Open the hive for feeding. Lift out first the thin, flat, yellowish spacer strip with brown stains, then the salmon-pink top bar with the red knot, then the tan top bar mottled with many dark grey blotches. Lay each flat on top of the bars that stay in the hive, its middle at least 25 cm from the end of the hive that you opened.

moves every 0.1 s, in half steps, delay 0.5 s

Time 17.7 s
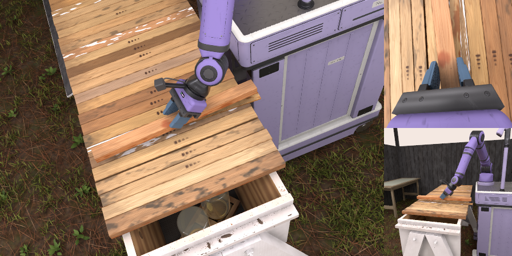C555 R455726412436573477460494591037e510602472

hold
hold
R503502501
R503508501
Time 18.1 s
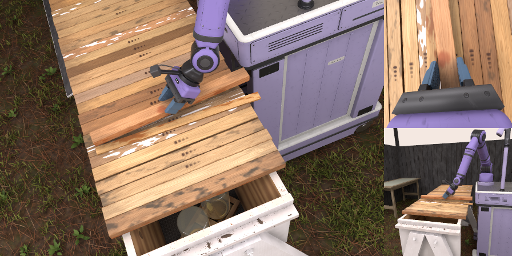C555 R452730424436573478461493592037e512600473

R503508501
R503506501
hold
hold
R502500504
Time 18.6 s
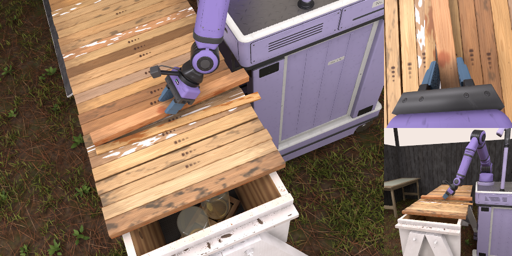C555 R452731424436573478461493592037e512601472

R502502504
hold
hold
R501496502
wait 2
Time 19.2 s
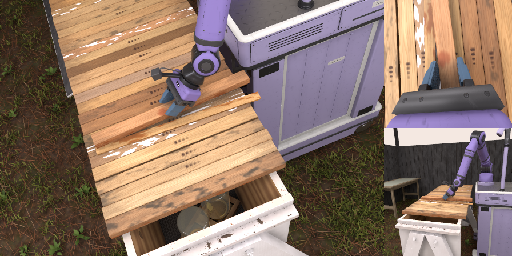C555 R452733424436573478461493592037e512603471

hold
hold
R501498502500500500514
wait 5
R503478501
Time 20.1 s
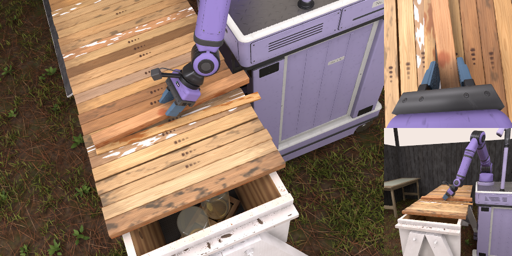C555 R452733424436573478461493592049e512603471

R505460497500500500494
R511450477
R517454450500502500489
R522472419497502499500
R525490398496502497489
R530500389496504497500
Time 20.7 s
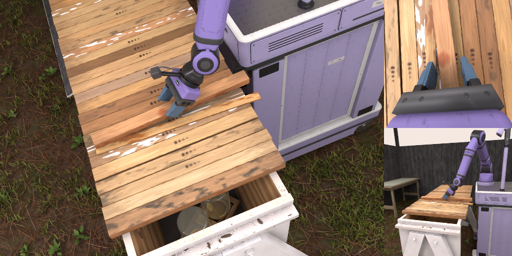C555 R452730424436573478461493592050e512602472

R529500387495504498489
R529500387495502498500
R528500390495502498488
R528506394495502498500
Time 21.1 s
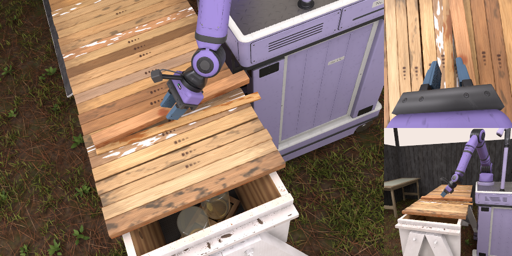C555 R455723410436574478461494592025e510598475

R528514399495502498500
R526526413e502582462
R522536433497500499500e506580466
R518536454
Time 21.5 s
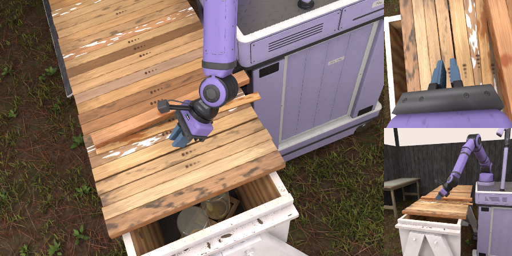C555 R461723385437574478464497593002e504609467

R512528473
R508514488
hold
R501496502
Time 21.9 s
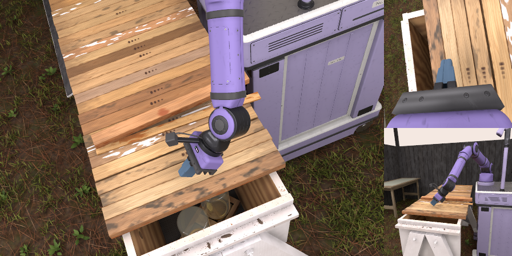C555 R466728364438575478466499594000e502625459

hold
R501500502
R500508504
R501514506
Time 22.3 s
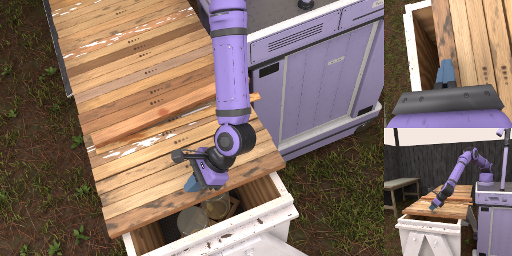C555 R468733358438575477465500594000e503636455

R501516506
R503516501
R506510489
R512510474
R513512467
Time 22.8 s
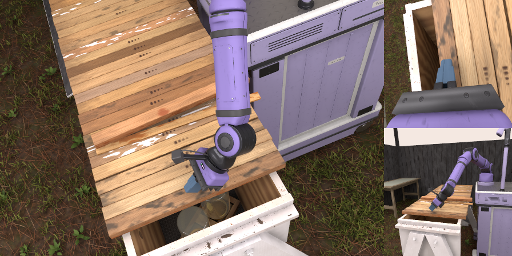C555 R468734358438575477465500594000e503637455

R512508470
R507498486
R503486501500500500540
R499484507500500500540
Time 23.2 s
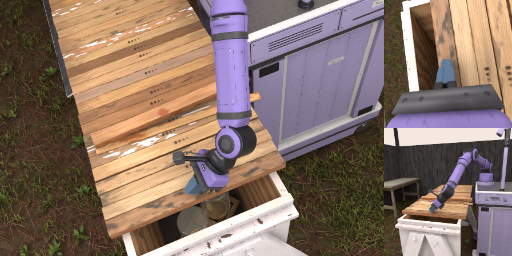C555 R469736357438575477465500594000e503639454

R497490508497500499540
R499496507500500500529
R502496504500500500500
hold
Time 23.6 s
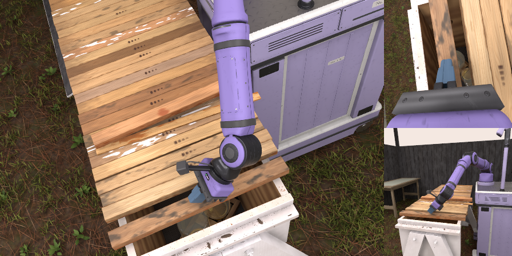C555 R471736352437575477465500594000e503645452

hold
hold
hold
R502506499500496500500
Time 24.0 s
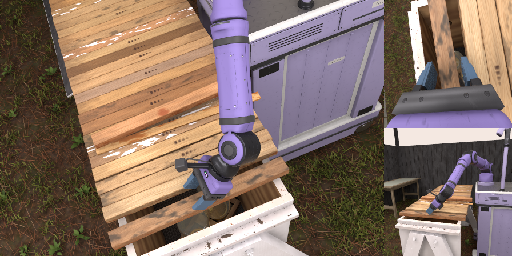C555 R470735353438575477465500594054e503643453

R503518496500494500500
R502524499
R501522502
R502510504
R502502504
hold
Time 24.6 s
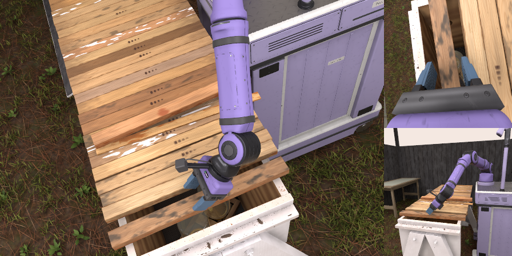C555 R470735352438575476464500593054e502643453

R501498502500498500460
R501496502500498500460
R502496504500500500460
R502496504498500501490
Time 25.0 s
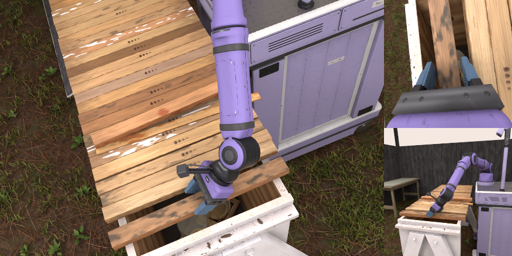C555 R470740352438575476463500593054e502647452

R501496502498500501490
R501496502500500500490
hold
hold
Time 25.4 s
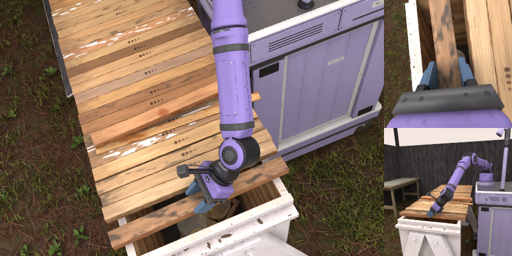C555 R470740352439575475462500593044e502647452

hold
hold
R502474504
R502450504
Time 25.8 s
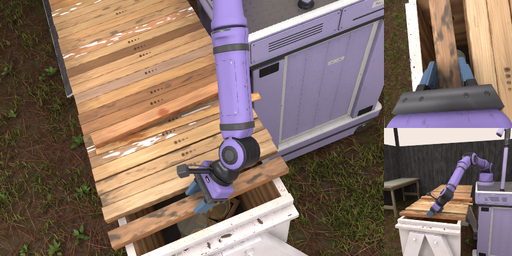C555 R470740352439575475462500593044e502646452

R500430509e504446514
R496426524
R488444559497500499500
R476476591496500500500
R475492607495500498500
R475498613496500497500
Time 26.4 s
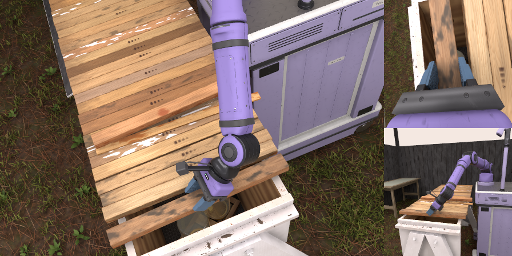C555 R471736352439575475462500593044e502643453

R474498616497498499500
R474500614496498500500e536444534
R476500606495500498500e542456529
R479504592e541472521
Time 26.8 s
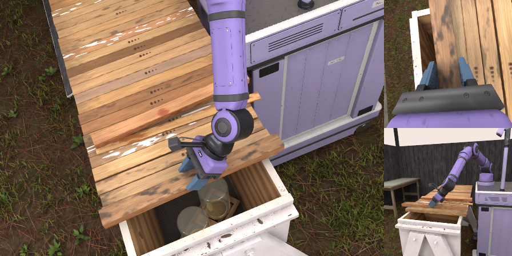C555 R467726364439574473462502592044e503624459

R485514562
R495524531500500500500
R499516512
hold
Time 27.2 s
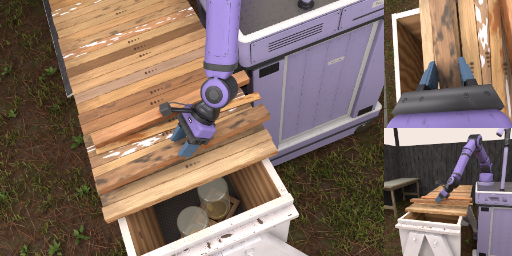C555 R462726388441574469460506592044e509608467

R503496501
hold
R503498501
R503504501
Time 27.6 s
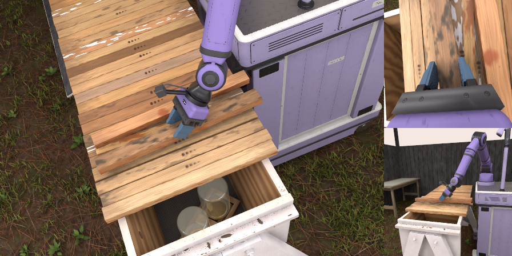C555 R459730402441575468461508592044e515606469

R503510501
R503508501
R504504503
R502502504
hold
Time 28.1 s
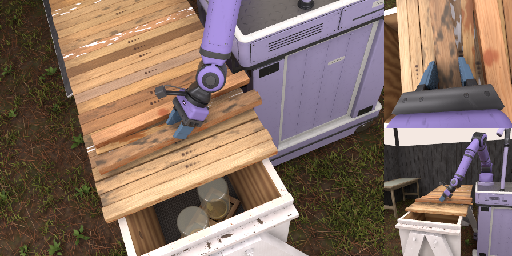C555 R458731402441575469461508592044e516607469

hold
R501496502
hold
hold
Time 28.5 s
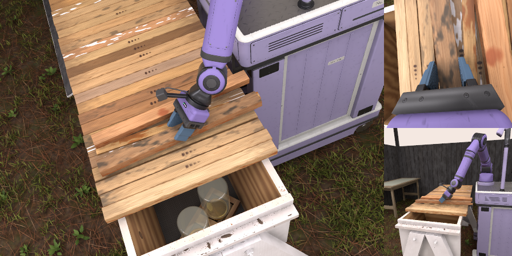C555 R459733402441575468461508592044e516609468

hold
R501498502500500500513
hold
hold
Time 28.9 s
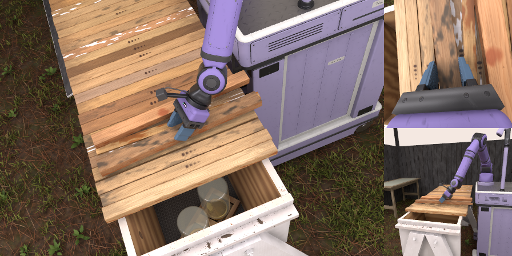C555 R459732402441575469461508592044e516608468

hold
hold
hold
R502474504
R503450507498500501511
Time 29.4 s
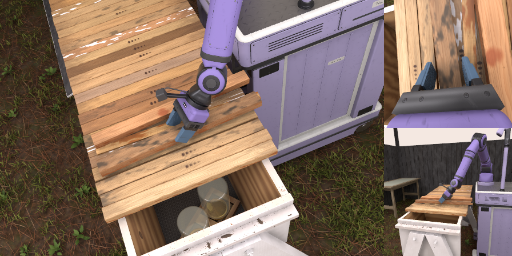C555 R458733402441575469461508592057e516609468

R515426513499502503500
R531414519503504505519
R547410525506506508500
R557410527507506510507
R550430521506506508500
R534454515503504507500
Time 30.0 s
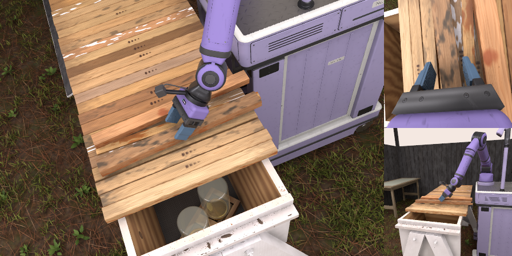C555 R459728403441574468461508592068e515605470

R515478508
R506492504
R501496502500502500500
hold
